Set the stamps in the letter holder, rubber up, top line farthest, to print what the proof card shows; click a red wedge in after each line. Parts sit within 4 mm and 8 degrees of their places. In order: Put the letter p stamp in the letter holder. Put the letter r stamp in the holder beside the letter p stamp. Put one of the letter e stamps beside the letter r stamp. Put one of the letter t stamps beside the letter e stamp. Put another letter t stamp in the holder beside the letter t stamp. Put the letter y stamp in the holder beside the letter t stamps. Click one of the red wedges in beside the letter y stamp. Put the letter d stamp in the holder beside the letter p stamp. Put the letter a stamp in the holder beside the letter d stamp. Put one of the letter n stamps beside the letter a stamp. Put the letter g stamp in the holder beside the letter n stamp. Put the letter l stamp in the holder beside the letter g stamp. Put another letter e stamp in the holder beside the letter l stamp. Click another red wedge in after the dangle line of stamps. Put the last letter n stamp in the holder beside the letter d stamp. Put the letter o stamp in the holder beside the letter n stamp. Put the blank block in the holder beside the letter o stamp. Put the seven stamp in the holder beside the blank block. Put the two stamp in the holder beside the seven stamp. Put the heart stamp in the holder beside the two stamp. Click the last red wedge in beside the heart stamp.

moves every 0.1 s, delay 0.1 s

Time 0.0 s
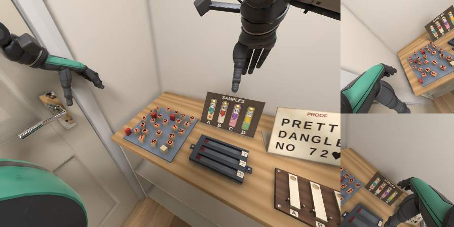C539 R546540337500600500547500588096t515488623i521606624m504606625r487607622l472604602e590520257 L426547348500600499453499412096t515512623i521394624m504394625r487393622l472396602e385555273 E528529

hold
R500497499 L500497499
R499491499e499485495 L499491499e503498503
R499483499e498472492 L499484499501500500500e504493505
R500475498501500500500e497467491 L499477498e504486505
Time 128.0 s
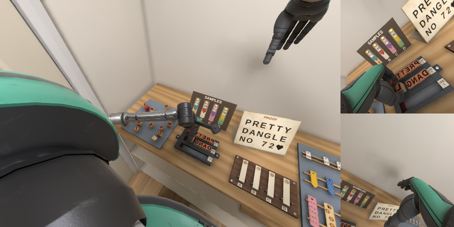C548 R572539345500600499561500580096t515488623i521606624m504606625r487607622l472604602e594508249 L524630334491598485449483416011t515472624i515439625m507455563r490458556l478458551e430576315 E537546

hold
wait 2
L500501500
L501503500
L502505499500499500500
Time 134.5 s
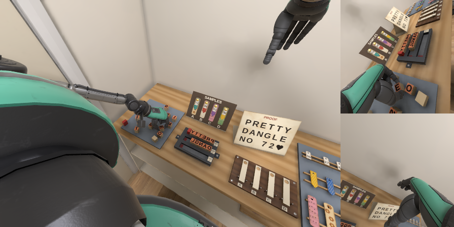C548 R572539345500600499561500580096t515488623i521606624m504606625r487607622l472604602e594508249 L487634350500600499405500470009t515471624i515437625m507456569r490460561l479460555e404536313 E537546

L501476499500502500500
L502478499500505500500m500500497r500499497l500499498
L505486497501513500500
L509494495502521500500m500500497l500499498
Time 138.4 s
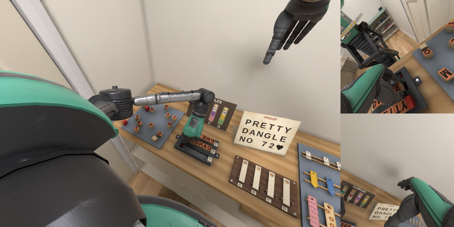C548 R572540345500600499561500580096t515488623i521606624m504606625r487607622l472604602e594508249 L520635334502600503551496586010t515471624i515437625m507455563r490457556l478458551e459569327 E537546

L500500500499500501500
hold
hold
L500501500t501490497i502510497
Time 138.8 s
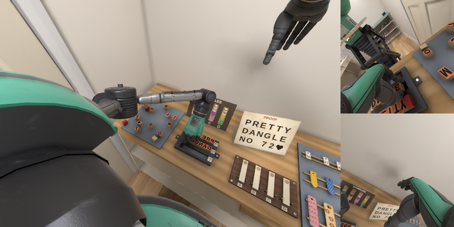C548 R572540345500600499561500580096t515488623i521606624m504606625r487607622l472604602e594508249 L520636334499600499551501586010t514471624i515437625m507455563r490457556l478458551e462568328 E537546

L500502500t500496499i500503499
Lt500501500i500499500
Lt500501500i500499500
L500500499t500502500i500498500
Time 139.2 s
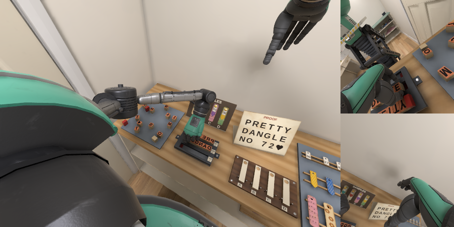C548 R572539345500600499561500580096t515488623i521606624m504606625r487607622l472604602e594508249 L520636335499600499551501586011t514472624i515436625m507455563r490457556l478458551e462568328 E537546

Lt500502500i500498500
L499498499t500506500i500494500m500501502r500501501l500501501
L499497499t501509500i500492500m500501505r501503503l500500503
L499495499t501509500m500502507r500501506l500501504
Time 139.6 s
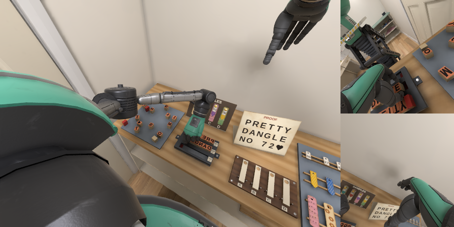C548 R572540345500600499561500580096t515488623i521606624m504606625r487607622l472604602e594508249 L520636334499600499551501586016t514475624i515432625m507455563r490458556l478458551e461568328 E537546

L500493499t501508500m500501507r500501504l501503504e499493504
L500486500t501507500m499500506r500500503l501502504e497488507
L500480501r500499504l501501504e496484509
L498478501499499500500t500500501r500500504e495483509
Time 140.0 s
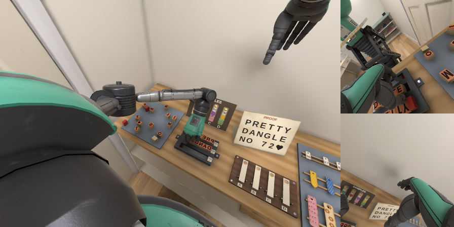C548 R572539345500600499561500580096t515488623i521606624m504606625r487607622l472604602e594508249 L520632334499600499551501586027t515483624i515426625m506457572r490460561l478461556e460565329 E537546

L496479503499495500500t499496500m500500501r500500502e492486506
L491486508500486500500t499496500r500500502
L484494514500477501500r500500501
L477499521500468501500
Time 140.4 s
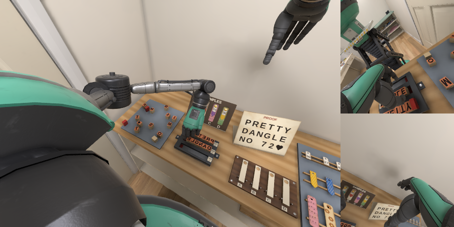C548 R572540345500600499561500580096t515488623i521606624m504606625r487607622l472604602e594508249 L518624336500600499543501590026t515482624i515426625m506457574r490460565l479461559e456560332 E537546

L473499527500460500500t500499500
L470500529500456500500
L469500529501455500500
L469499529501455500500
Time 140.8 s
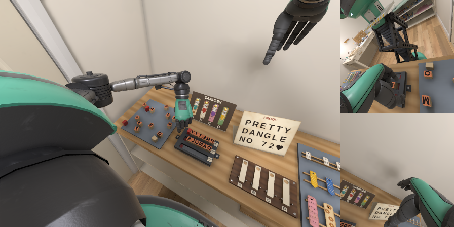C548 R572540345500600499561500580096t515488623i521606624m504606625r487607622l472604602e594508249 L507624346499600499489501599025t515481624i515426625m506457574r490460566l479461559e440558330 E537546

L469499529501455499500
L469500529500455499500
L469500529500455500500
L470499530501455500500
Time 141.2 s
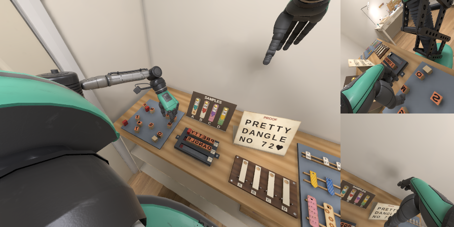C548 R572540345500600499561500580096t515488623i521606624m504606625r487607622l472604602e594508249 L494624359499600499429500570025t515481624i515426625m506457574r490460566l479461559e422552325 E537546

L470499530501454500500
L470500529501454500500
L470500529501455500500
L470500529501455500500
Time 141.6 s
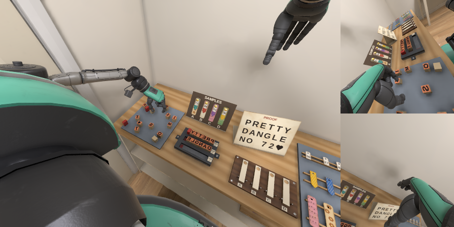C548 R572540345500600499561500580096t515488623i521606624m504606625r487607622l472604602e594508249 L481624372499600499400499509025t515481624i515426625m506457574r490460566l479461559e410543318 E537546

L470501528501456499500
L474503525501461499500
L479506521500468500500
L486508514500478500500
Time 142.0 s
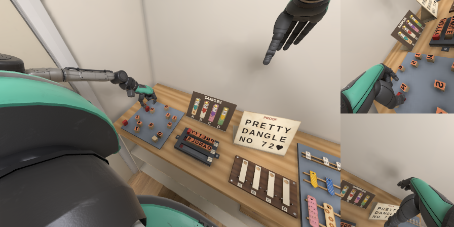C548 R572540345500600499561500580096t515488623i521606624m504606625r487607622l472604602e594508249 L468624384500600500414500448025t515481624i515426625m506457574r490460566l479461559e404535314 E537546

L492508508501487500500
L497507503501494501500
L499506500
hold
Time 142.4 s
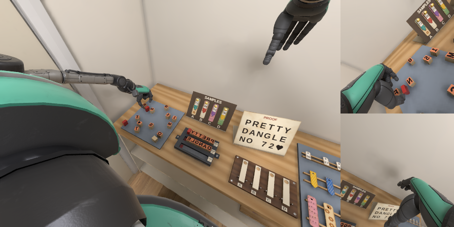C548 R572540345500600499561500580096t515488623i521606624m504606625r487607622l472604602e594508249 L464627388500600500429500430025t515481624i515426625m506457574r490460566l479461559e404535314 E537546

L500501500500500500500
L500500500
hold
hold
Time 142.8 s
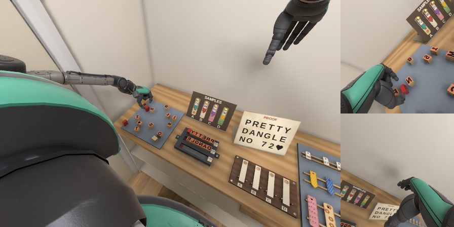C548 R572540345500600499561500580096t515488623i521606624m504606625r487607622l472604602e594508249 L464628389500600500429500430025t515481624i515426625m506457574r490460566l479461559e405536314 E537546

L500504500500501500500t500496500i500504500
L500508500
L500510499t500496500i500504500
L500510500t500496500i500504500
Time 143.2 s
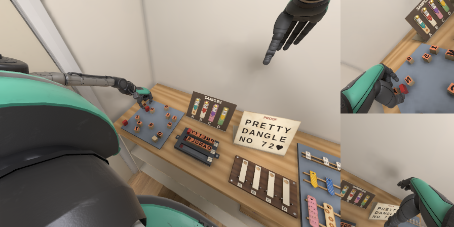C548 R572540345500600499561500580096t515488623i521606624m504606625r487607622l472604602e594508249 L464631388500600500428500430019t515477624i515429625m506457574r490460566l479461559e405537315 E537546

L500509500i500504500
L500507500500501500500t500496500i500504500
L500505500t500496500i500504500
L500503500t500496500i500504500
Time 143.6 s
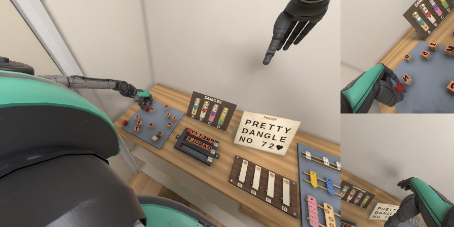C548 R572540345500600499561500580096t515488623i521606624m504606625r487607622l472604602e594508249 L464634389500600500428500431013t515473624i516433625m506457574r490460566l479461559e406539315 E537546

Lt500496500i500504500
Lt500499500i500501500
Lt501492498i501508498m500500499r500500499l500500499
L500499500t501484495i502516494m500500497r500500497l501500498
L500497500t502480493i503521492l501500497
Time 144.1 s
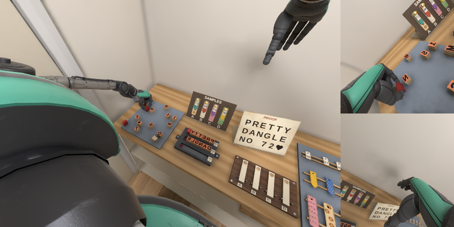C548 R572540345500600499561500580096t515488623i521606624m504606625r487607622l472604602e594508249 L464635389500600500428500431009t515471624i516436625m506457573r490460565l479461559e406540315 E537546

L500493500m500500497r500500497
L500486500t502480493m500500497r500500497l501500497
L500480499m500500497r500500497
L502479497m500500497r500500497l500500498
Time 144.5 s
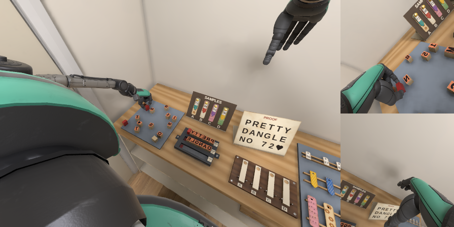C548 R572540345500600499561500580096t515488623i521606624m504606625r487607622l472604602e594508249 L464632389500600500428500431008t515470624i515437625m506457570r490460562l479461556e405538315 E537546

L505481495499499500500m500500497r500499497l500500498
L513487488499498501500
L523494479498497501500m500500497r500499498l500499498
L533498470497495502500
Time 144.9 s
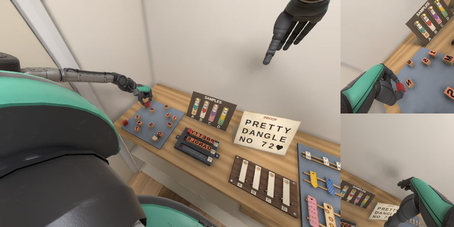C548 R572540345500600499561500580096t515488623i521606624m504606625r487607622l472604602e594508249 L466624386499600499429499430008t515470624i515437625m506457566r490459558l479461553e404533313 E537546

L541499463497494502500
L545500459497494502500m500499499r499499499l500499499
L545500459496494502500
L545499459496493502500
